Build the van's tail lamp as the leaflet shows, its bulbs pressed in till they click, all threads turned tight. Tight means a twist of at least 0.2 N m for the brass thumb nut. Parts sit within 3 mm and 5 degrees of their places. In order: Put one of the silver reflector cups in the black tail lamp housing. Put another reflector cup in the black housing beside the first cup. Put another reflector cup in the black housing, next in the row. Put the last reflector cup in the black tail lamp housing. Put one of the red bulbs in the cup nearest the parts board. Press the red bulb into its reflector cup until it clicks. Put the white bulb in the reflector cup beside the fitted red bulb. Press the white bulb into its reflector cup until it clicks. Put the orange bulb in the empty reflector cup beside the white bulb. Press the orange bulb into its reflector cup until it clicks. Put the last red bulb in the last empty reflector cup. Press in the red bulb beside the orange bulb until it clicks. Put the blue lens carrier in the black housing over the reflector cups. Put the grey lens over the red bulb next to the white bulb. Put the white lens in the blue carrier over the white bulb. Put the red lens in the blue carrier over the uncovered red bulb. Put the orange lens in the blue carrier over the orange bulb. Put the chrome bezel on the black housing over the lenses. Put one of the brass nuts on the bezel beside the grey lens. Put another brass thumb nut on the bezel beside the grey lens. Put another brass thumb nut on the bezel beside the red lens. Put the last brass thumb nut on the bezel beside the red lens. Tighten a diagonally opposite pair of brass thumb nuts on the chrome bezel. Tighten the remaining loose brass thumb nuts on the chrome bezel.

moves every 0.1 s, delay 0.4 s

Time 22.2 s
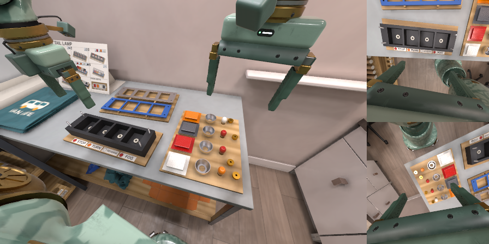C546 R529539302501600499409501542110e583494255 L427550318500600501591501458110e388487258 E525546

hold
L499500499
L497500500500500499500
R500499499 L493501500500500497500e490510498
L489502500500500496500e484518498
L485505500500500495500e480525498
L484509501499501494500e478532499
L484512503499503493500e477537503
L486515505498505492500e477543507
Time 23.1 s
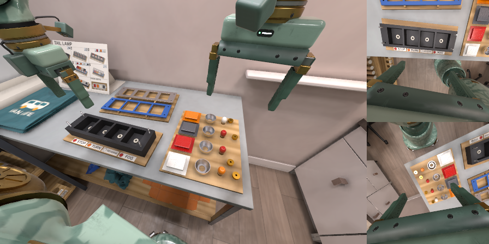C546 R529539302501600499409501542110e583494255 L425551318503600501591498458110e384491257 E525546

L490519506498507493500e480546513
L495522509498510494500e484548519
L501522512499513496500e489547524
L507521515500515497500e496543531
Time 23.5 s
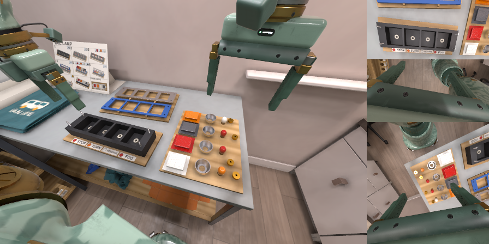C546 R529539302501600499409501542110e583494255 L418555319513599499589488455110e374507257 E525546

L511518519501516499500e503538537
L515513521502517502500e508530539
L517508522503518504500e512521540
L518503522504517506500e514513537
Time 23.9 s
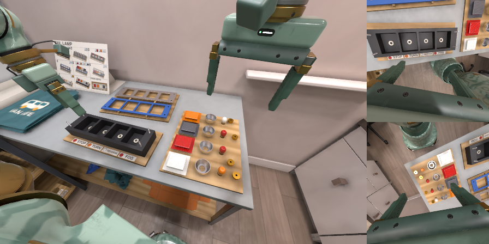C546 R529539302501600499409501542110e584494255 L417566324522597493577478439110e369527268 E525546

L517499522506516507500
L515496520506514507500
Re500500499 L513493518506512507500e515498524
L510492514505509507500e512495519
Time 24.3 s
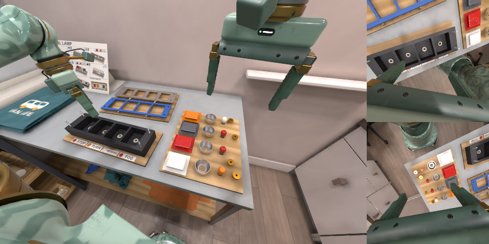C546 R529539302501600499409501542110e583494255 L423570333516598491561483423110e374537285 E525546

L507492511504507506500e509494514
L504495506503504503500
L502497502502502501500
hold
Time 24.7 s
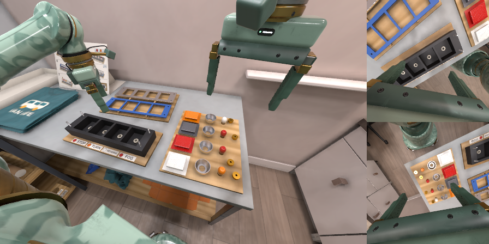C546 R529539302501600499409501542110e583494255 L429569342505600497546495411110e380537296 E525546

hold
R498513499500502500460
R495527498500505500460
R493540497500508500479 L500500500
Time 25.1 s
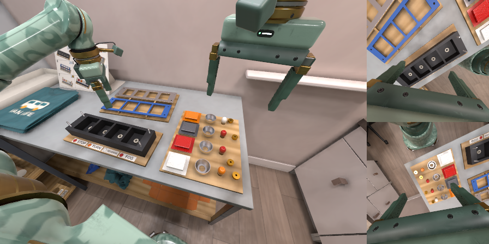C546 R529539302501600499409501542110e584494255 L431567344500600500540500409110e382537298 E525546

R492548496500510500500
R491553496500511501500
R491555496500511501500
R491554496500511500500
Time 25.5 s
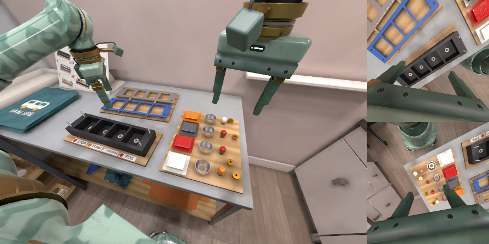C546 R527547301501600499412501547069e585499259 L431567344500600500540500409110e382537298 E525546

R491554496501511500500
R491554496501510500500
R491552497500510501500
R492544497500509501500
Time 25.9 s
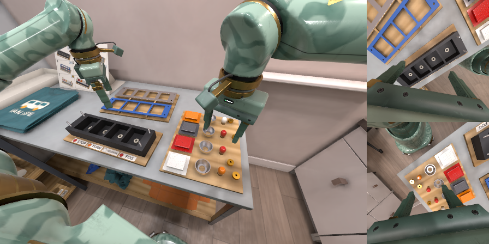C546 R524571300501600499421501561068e586512265 L431567344500600500540500409110e382537298 E525546

R494534497500507500500
R497522498501504500500
R498513499501502500500e500513502
R499507499e501509501
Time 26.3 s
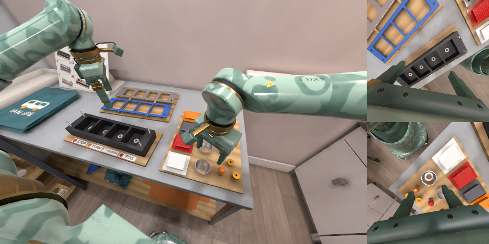C546 R520594299500600499431501572068e585526270 L431567344500600500540500409110e382537298 E525546

R500503500500501500500e500504501
R500501500
hold
hold
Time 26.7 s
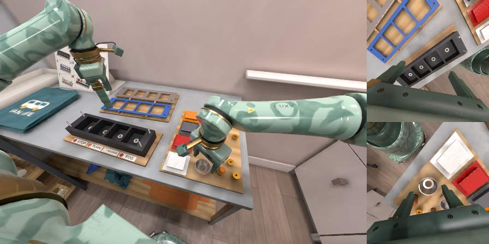C546 R518603298500600500435500576068e584531272 L431567344500600500540500409110e382537298 E525546

hold
hold
R500511500
R500521500
R500520500
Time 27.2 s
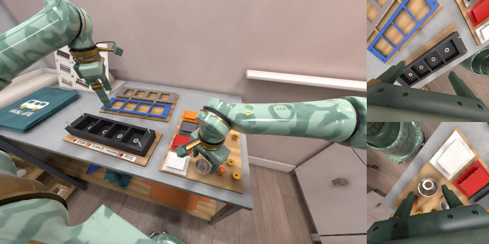C546 R518603298500600500436500577068e584531272 L431567344500600500540500409110e382537298 E525546

R500512500
R500505500
hold
hold
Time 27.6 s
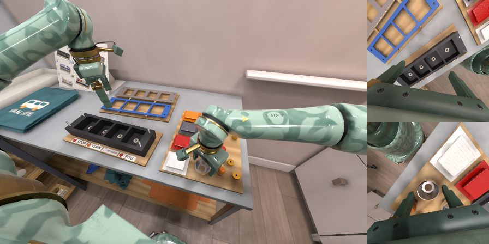C546 R518610298500600500436500576068e583535272 L431567344500600500540500409110e382537298 E525546

R500499499500500500484
hold
hold
hold
R500498500
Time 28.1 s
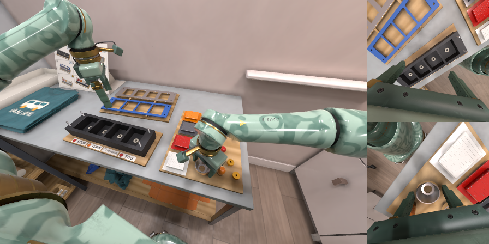C546 R518611298500600500436500576068e583536272 L431567344500600500540500409110e382537298 E525546

R500487500500500500497
R500474500
R500463499
R500459499
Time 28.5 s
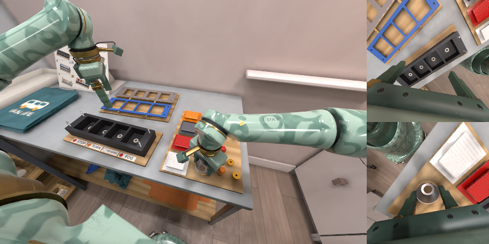C546 R518611298500600500436500576055e583536272 L431567344500600500540500409110e382537298 E525546

R500464499
R500471499
R500481499
R500489500
